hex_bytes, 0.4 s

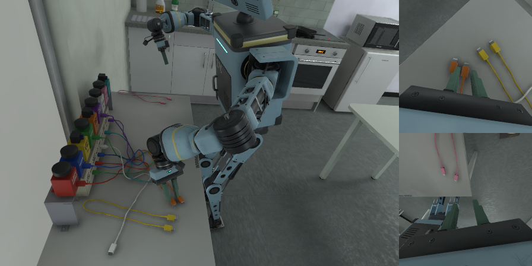R -124 593 1410, 37 91 -21, -13 27 95, 34. L -5 762 574, 30 87 -40, -80 0 -60, 26. Base. Camera 798, 8 62 78, 99 -13 0

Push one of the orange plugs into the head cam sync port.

800800800800800800B0E79780E8EB80980D7EDC38800800800
